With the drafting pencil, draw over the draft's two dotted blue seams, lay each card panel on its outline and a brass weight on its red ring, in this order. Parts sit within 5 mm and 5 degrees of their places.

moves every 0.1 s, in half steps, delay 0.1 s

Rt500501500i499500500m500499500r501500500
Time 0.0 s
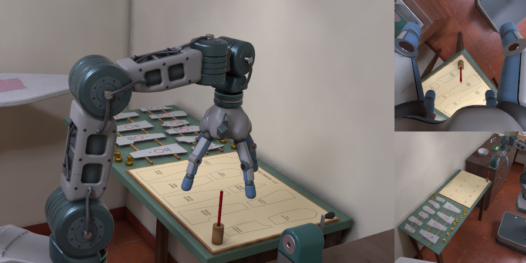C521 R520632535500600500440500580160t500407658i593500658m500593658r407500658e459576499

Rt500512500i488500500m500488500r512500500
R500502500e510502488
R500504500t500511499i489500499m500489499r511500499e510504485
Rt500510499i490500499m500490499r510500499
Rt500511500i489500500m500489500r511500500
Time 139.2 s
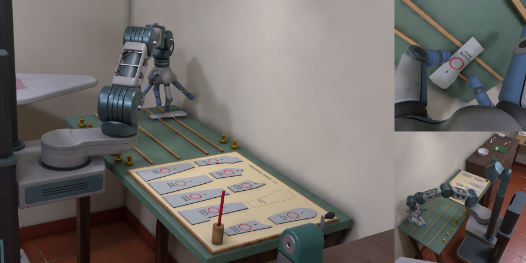C521 R478680792506600503458500591053t500464658i624500638m500536658r376500638e459603721

hold
R500512500
R501526502
R500536500e504516503
R500536500e504522500
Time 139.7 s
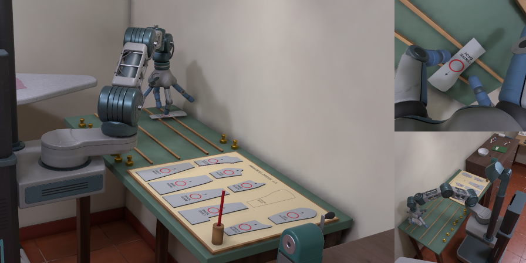C521 R478684792506600503458500591053t500464658i624500638m500536658r376500638e460604721

R500528500e503514501
R502520499
hold
R500502500
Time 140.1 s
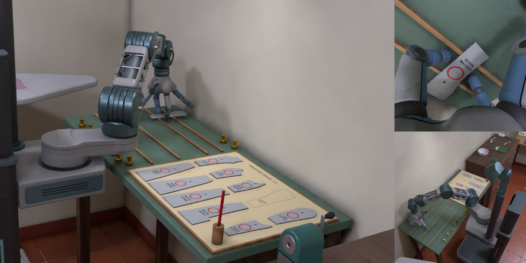C521 R479689792506600503458500591053t500464658i624500638m500536658r376500638e460607721

hold
Rt500506500m500494500
hold
Rt500506500m500494500
Rt500506500m500494500
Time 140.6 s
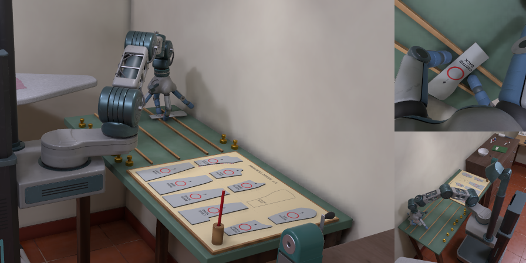C521 R478689792506600503458500591043t500469658i624500638m500532658r376500638e460607721

Rt500506500m500494500
Rt500506500m500494500
Rt500502499m500495498
Rt500503498i497500502m500494497r503500503
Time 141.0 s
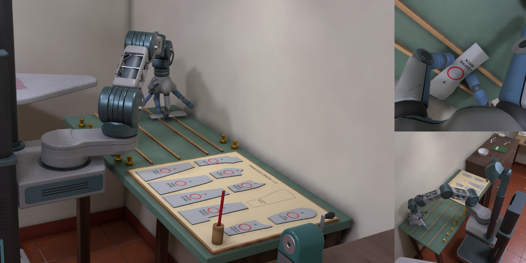C521 R478689792506600503458500591037t500473659i624500638m500529659r376500638e460607721

Ri496500504r504500504
Ri495500505r505500504
Ri493500505r504500503
Ri496500503r503500503
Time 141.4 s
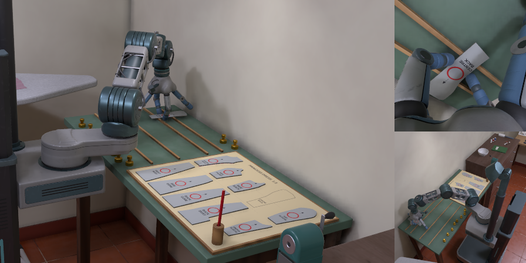C521 R478689792506600503458500591037t500473658i620500642m500528658r381500642e460607721

Ri497500502r506500504
R500492500i496500503r506500504
R499478498r503500502
R504466486i496500503r503500502
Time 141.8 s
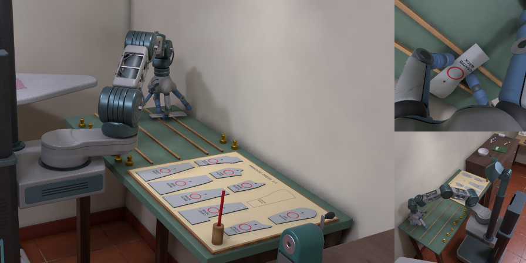C521 R478688792506600503458500591037t500473658i615500646m500528658r387500647e460607721

R514460466
R522462439
R530472416
R535486403
